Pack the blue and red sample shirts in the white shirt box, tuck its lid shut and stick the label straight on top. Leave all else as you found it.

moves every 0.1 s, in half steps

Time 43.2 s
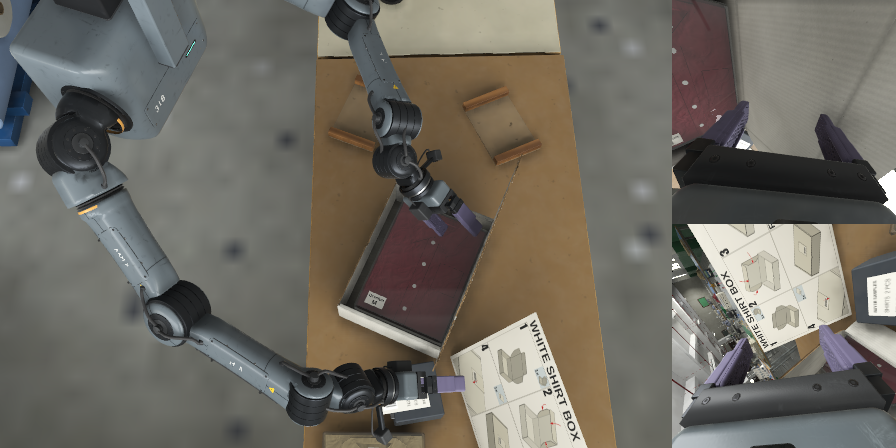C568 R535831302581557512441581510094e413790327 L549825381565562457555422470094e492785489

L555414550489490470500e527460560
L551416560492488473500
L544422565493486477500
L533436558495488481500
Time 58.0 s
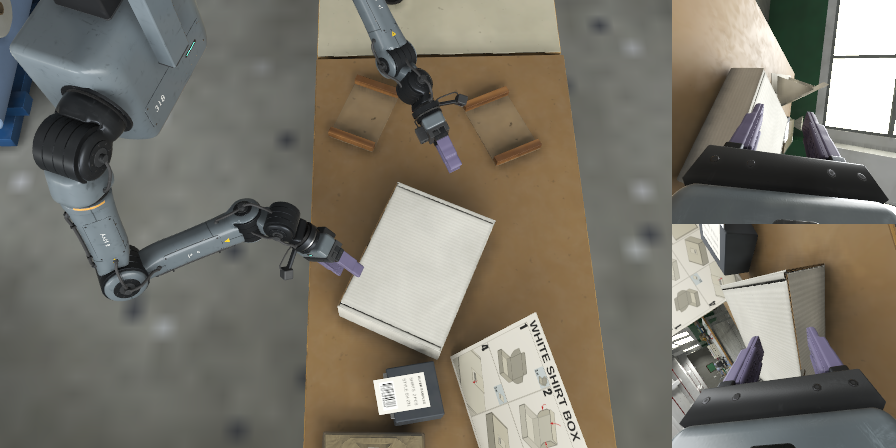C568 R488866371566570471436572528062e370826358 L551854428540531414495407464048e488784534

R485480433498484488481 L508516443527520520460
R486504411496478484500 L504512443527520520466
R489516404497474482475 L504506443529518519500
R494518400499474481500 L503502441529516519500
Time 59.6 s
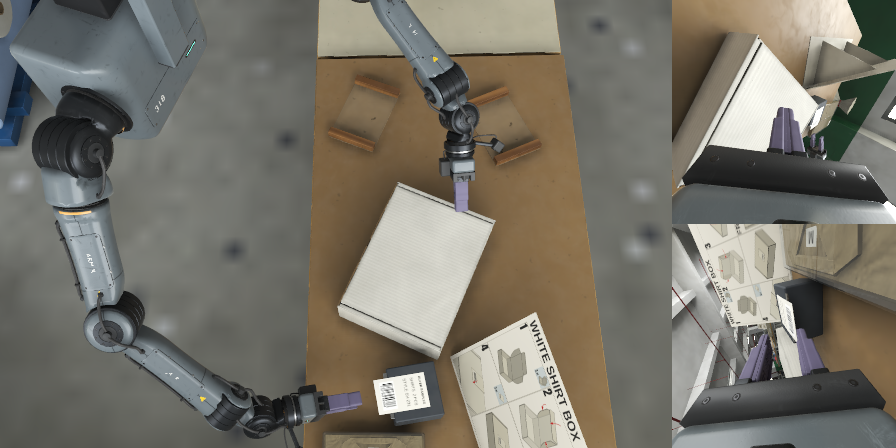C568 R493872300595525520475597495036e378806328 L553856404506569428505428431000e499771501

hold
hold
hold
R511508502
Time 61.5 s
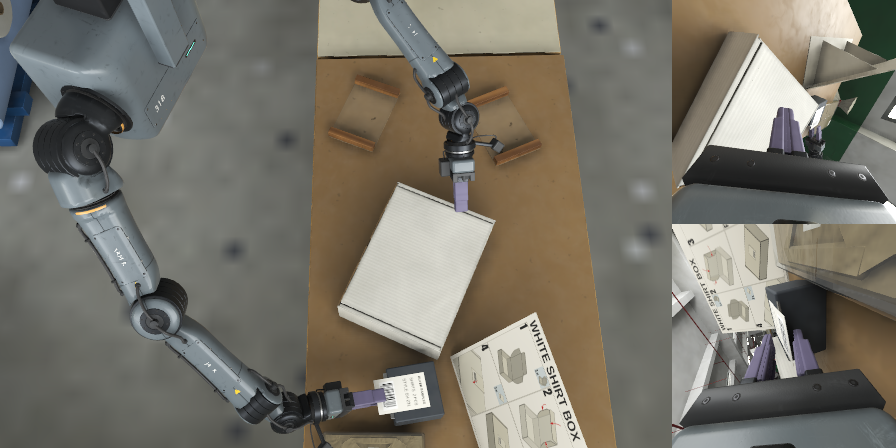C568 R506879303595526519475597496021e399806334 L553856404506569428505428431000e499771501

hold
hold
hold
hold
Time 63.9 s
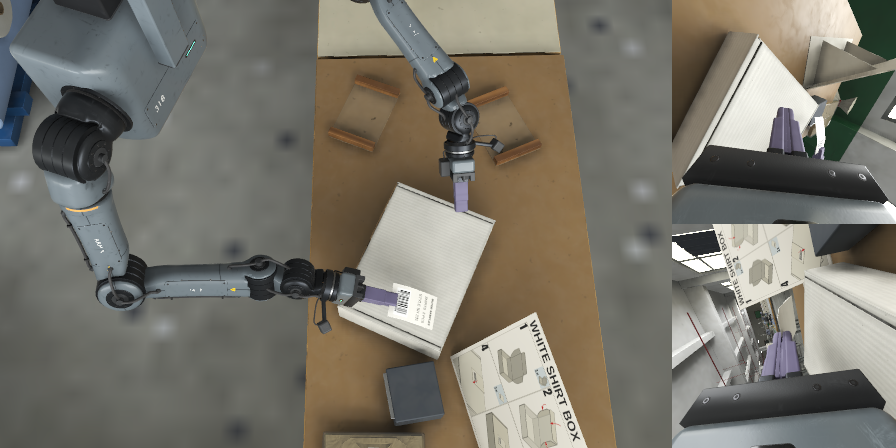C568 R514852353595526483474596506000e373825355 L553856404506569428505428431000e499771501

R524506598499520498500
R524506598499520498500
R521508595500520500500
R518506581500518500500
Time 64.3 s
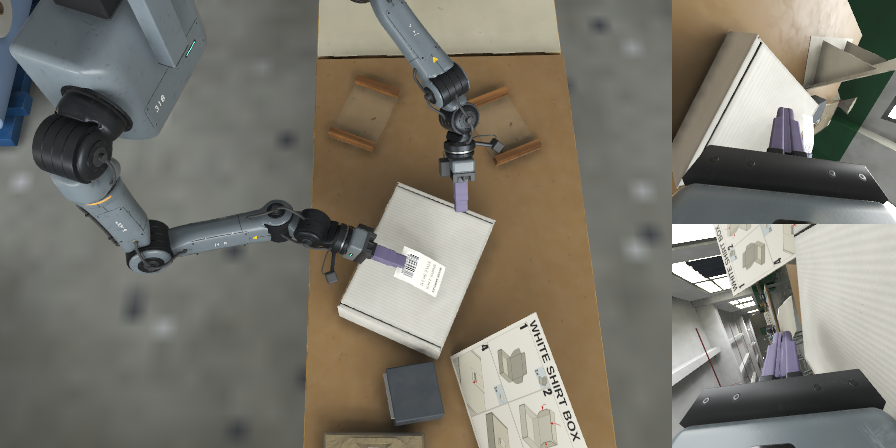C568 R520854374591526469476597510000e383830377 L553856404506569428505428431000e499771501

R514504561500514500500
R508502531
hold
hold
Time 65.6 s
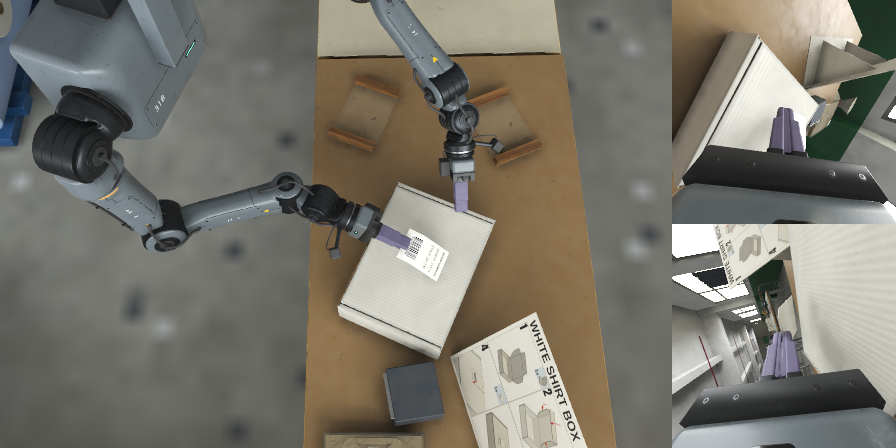C568 R522855383589526463477597511000e388830386 L553856404506569428505428431000e499771501

R500530500 L484516468
R497540499 L475526452500502500500
R496542501 L474530442
R494538502 L473530440
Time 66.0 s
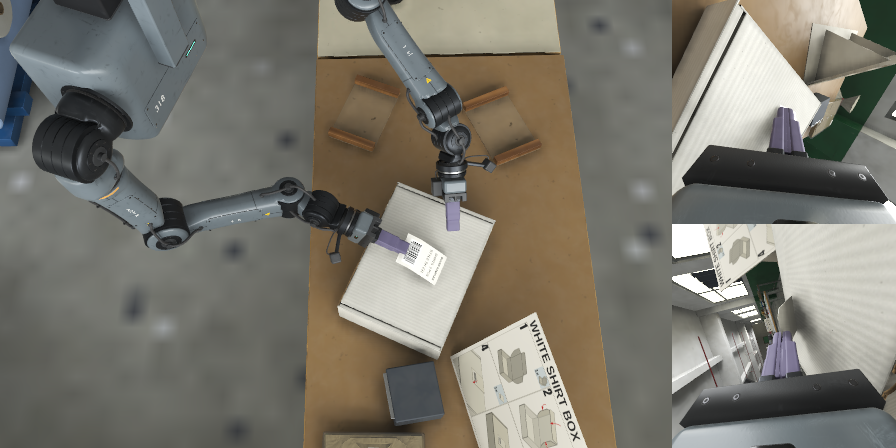C568 R521864383589526463477597511000e389830387 L547862392505569428504428431000e497775492

R493532503 L472530444
R491528504 L478526453
R491526505 L480524458
R493522505 L485522465500500500500
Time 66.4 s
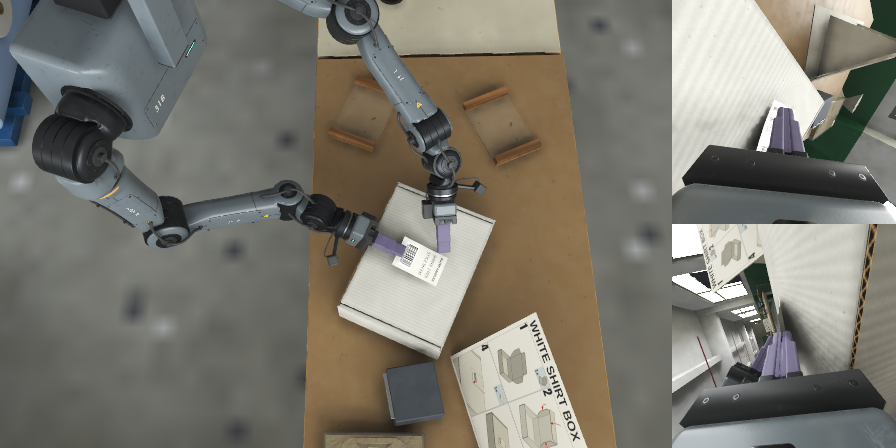C568 R520869383589526463477597511000e388830388 L543867383505569428505428431000e493780481

R494516502 L488524473
L494522483
R500502500498502501510 L495524493
R501500502498502501506 L500520500
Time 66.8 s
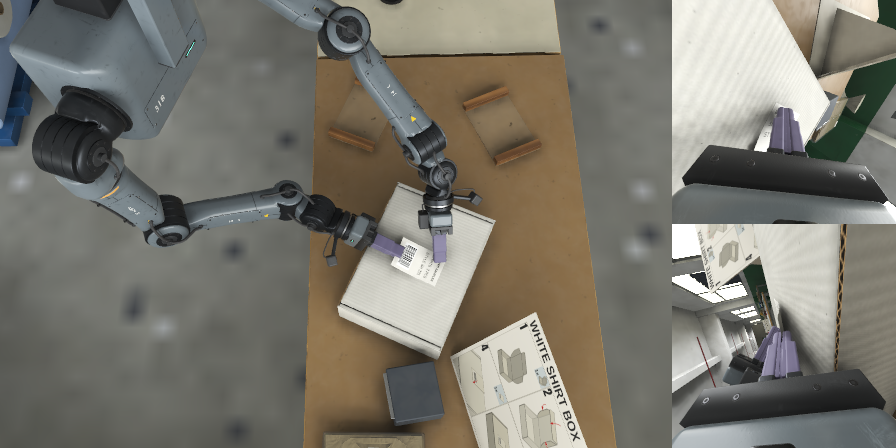C568 R519871384589526463477597511000e389830389 L541873379505569428505428431000e488784474

R500498500500500500509 L500514500
L500510500
hold
hold
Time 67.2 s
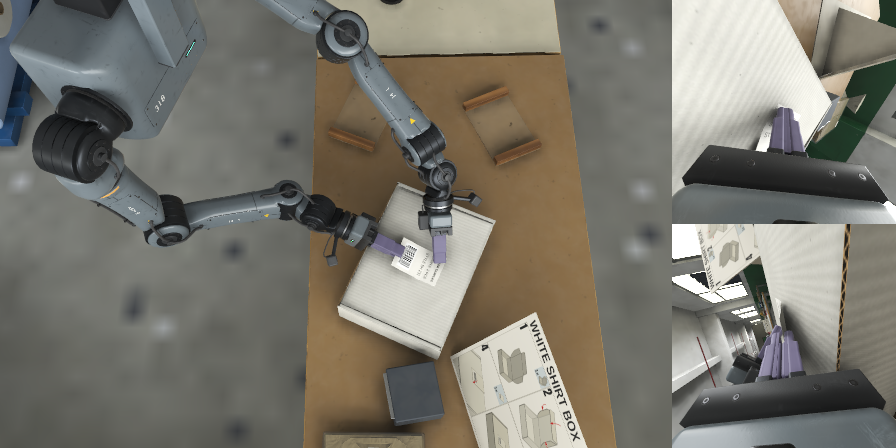C568 R519871384589526463477597511009e389830389 L541874379505569428504428431000e487785472

hold
hold
R500500500500500500505
hold
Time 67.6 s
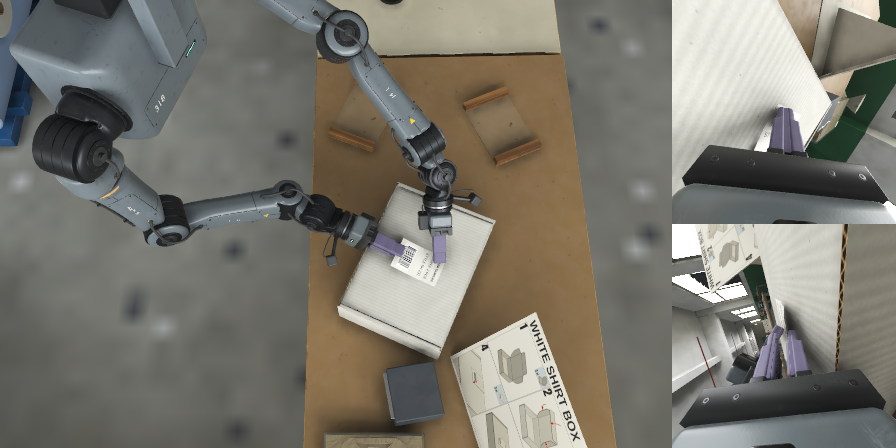C568 R519871384589526463477597511014e388830389 L541874379505569428504428431000e487785473

R498498501
R481492507
R464486513
R463486514
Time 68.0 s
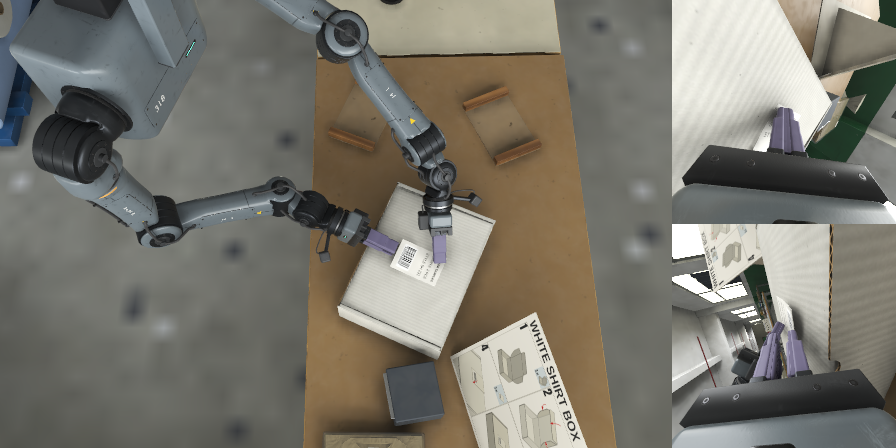C568 R514869386589526463476597511014e384831389 L541874379505569428504428431000e487785473

R472488511501500502497
R491492499503496507500
R510496486504492516500
R521496477507488523497
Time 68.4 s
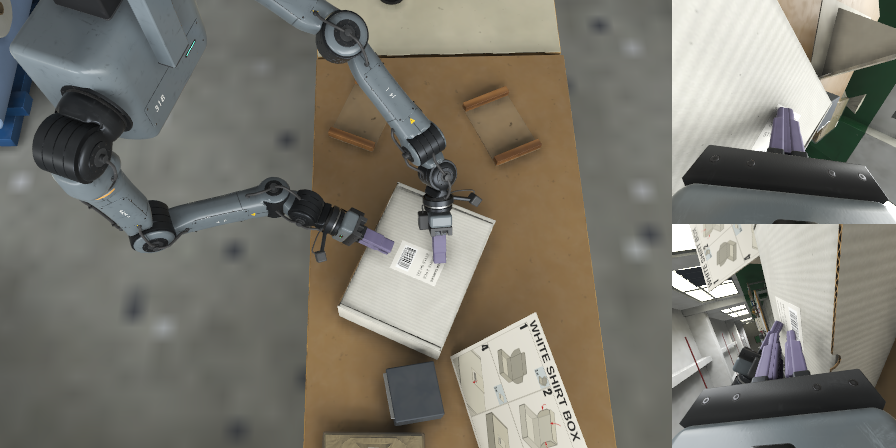C568 R513868385588535467468594512005e381831386 L541874379505569428504428431000e487785472

R528496472509486529489
R537498469508488527500
R547500467506490521500
R564506465505492513500
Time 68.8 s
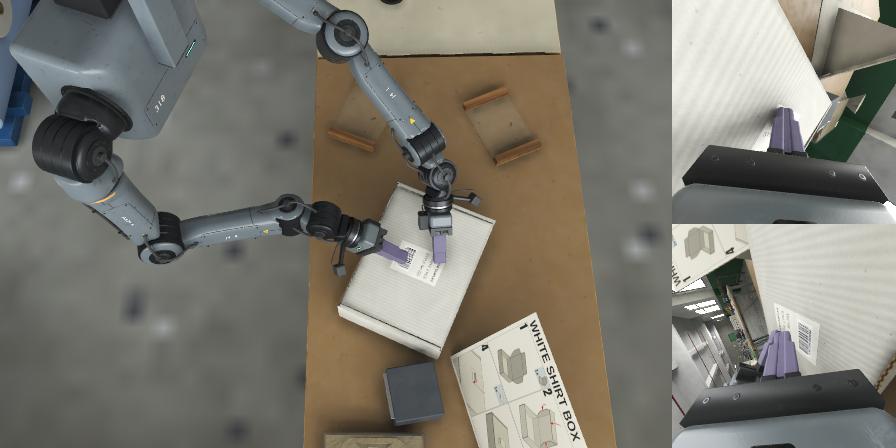C568 R522868378583551477451586513000e387830379 L541874379505569428504428431000e487785473

R573512462503496507500
R561518470
R542522482
R522522490
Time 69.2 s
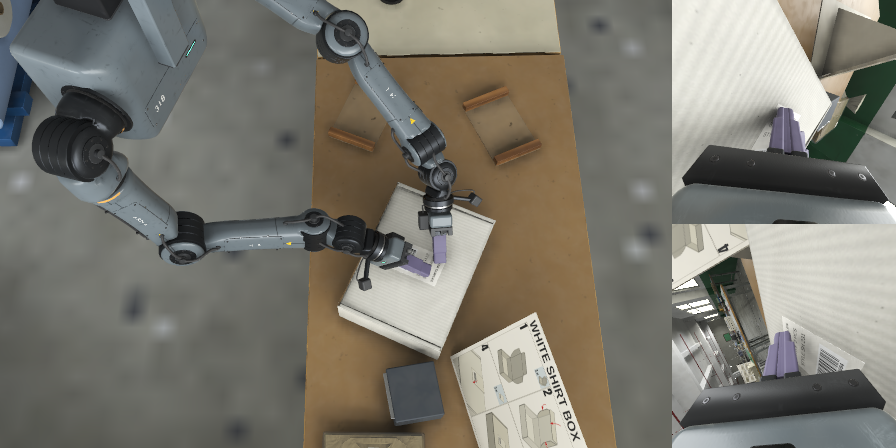C568 R534872372582553478449585514000e400826377 L541874379505569428504428431000e487785472

R509516496
R501510497
hold
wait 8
R500504500
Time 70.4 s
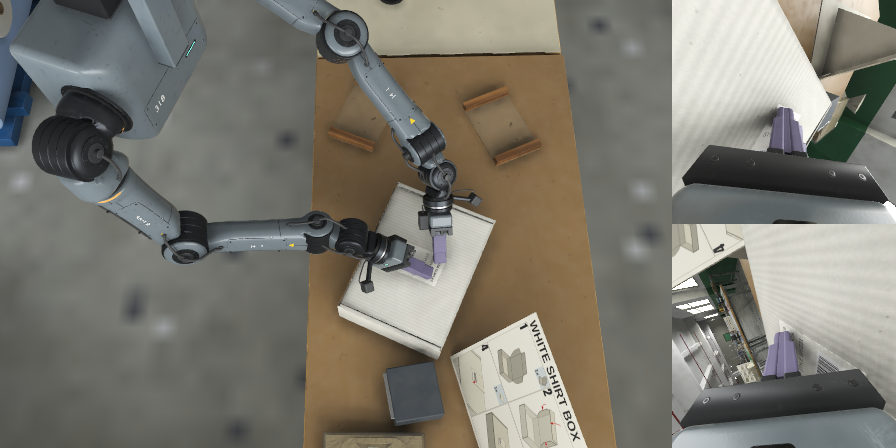C568 R535873372582553478449585514000e402826377 L541874379505569428504428431000e487785472

hold
R500506500
R494506502
R487506505
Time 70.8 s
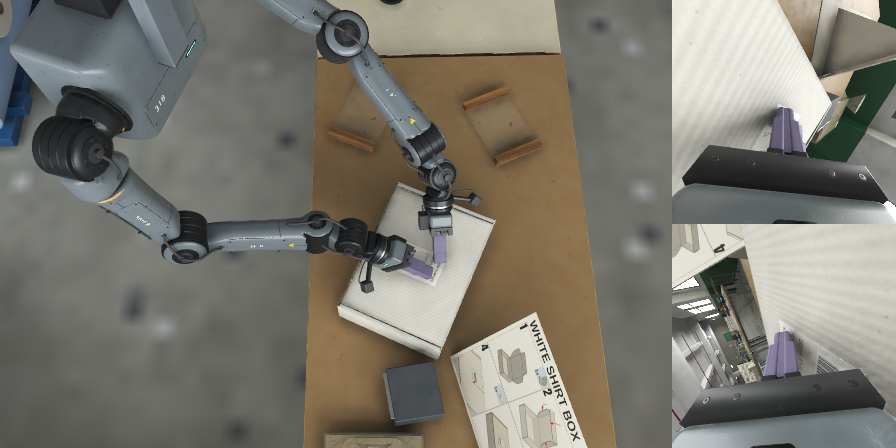C568 R535873372582553478449585514000e402826378 L541874379505569428504428431000e487785473

R476508511
R465508515
R460510517
R458510518
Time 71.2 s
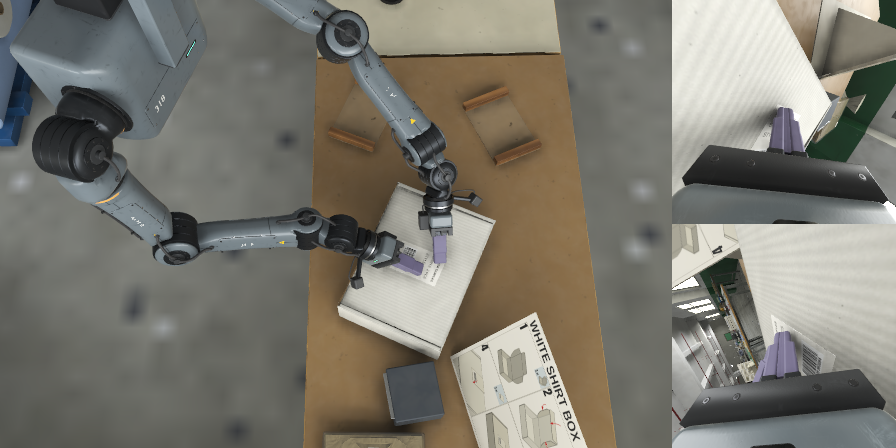C568 R530874374582553478449585514000e396828378 L541874379505569428504428431000e487785473

R458510520
R458510520
R458510520
R457510521
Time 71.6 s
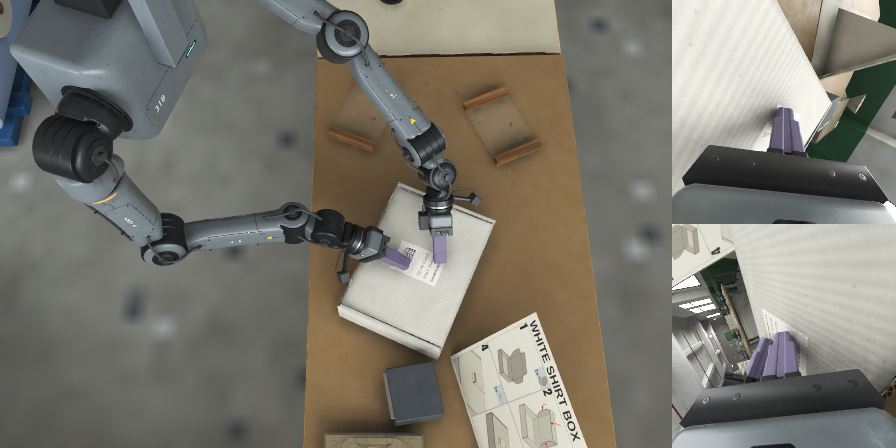C568 R521874378583552478450585513000e389829378 L541874379505569428504428431000e487785472

R460510517
R467510515
R478508510
R486508508
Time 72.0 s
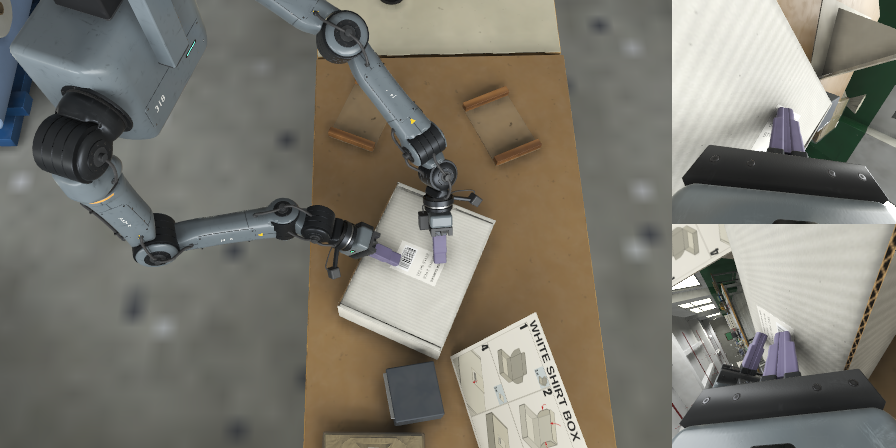C568 R516874380583552478450585513000e384830378 L541874379505569428504428431000e487785472

hold
hold
R491494504 L499488503
R487478499501500502514 L500472506500500500511
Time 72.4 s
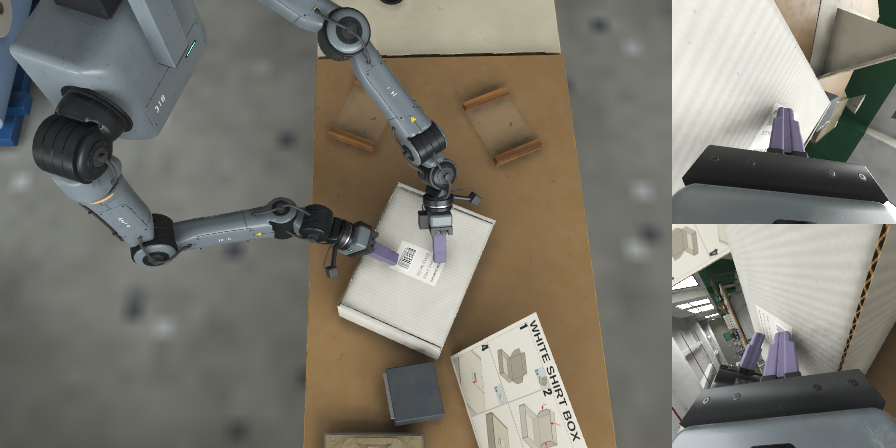C568 R515873381582553478449585514000e383830378 L541872379505569428504428431000e488784474

R478462487 L503456525
R465454470500500500536 L506446545500500500534e546452581
R450456457 L507448568
R437460447501500502540 L505454586501500502538
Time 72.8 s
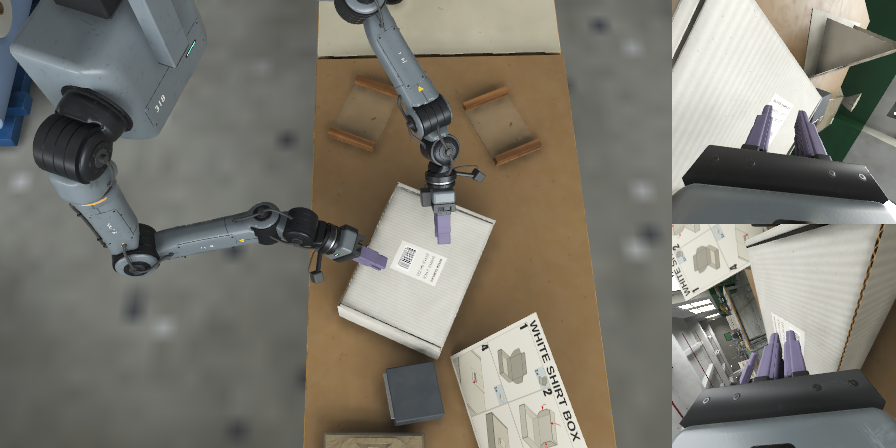C568 R506863373582553478449585514016e374830372 L542861391505569428505428431040e497775490

R432462445500500500540 L506456594
R434460444500500500540 L508454595500502500533
R433460442500500500540 L508454595
R436462443500500500540 L507456592500500500523
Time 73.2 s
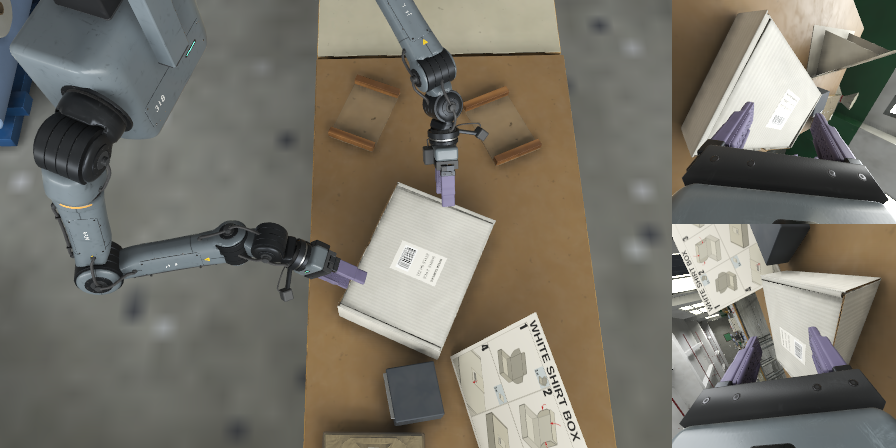C568 R490854361582553478449585514074e358826362 L544851412506570428504428430088e500766513

R446468454500500500527e441474469 L506464577
R461476465 L505474558
R480488482 L504486533
hold
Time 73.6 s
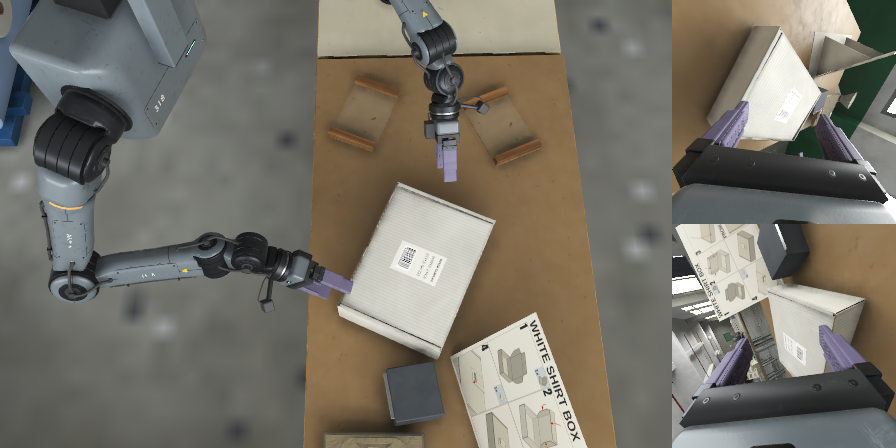C568 R483850355582553478448585514094e349821356 L545846423506570428504428431094e499762525

hold
hold
R500500500
hold
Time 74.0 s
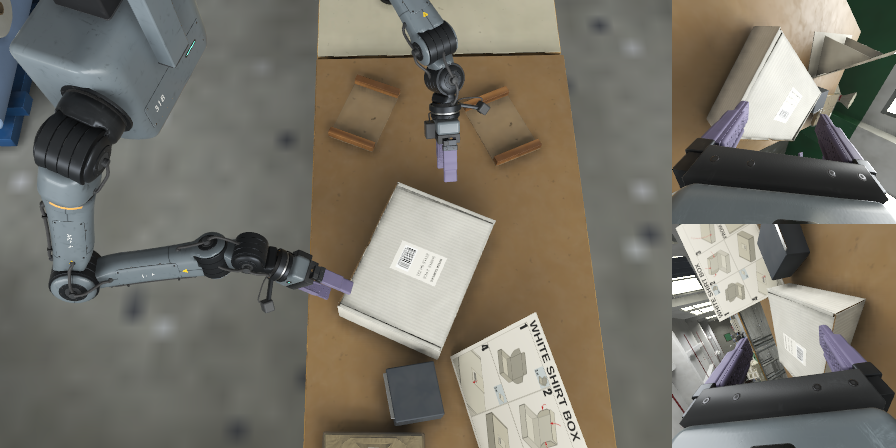C568 R483850355582553478449585514094e349821356 L545846422505570428504428431094e499762525

hold
hold
hold
hold
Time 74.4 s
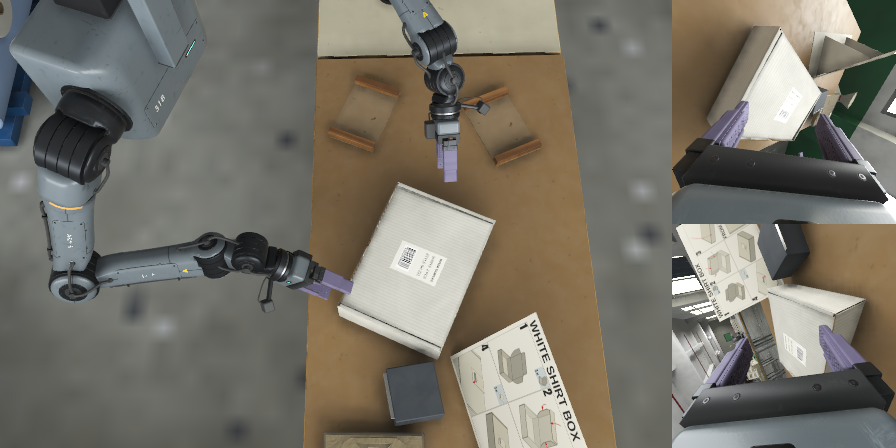C568 R483850355582553478449585514094e349821356 L545846422505570428505428431094e499762525

done
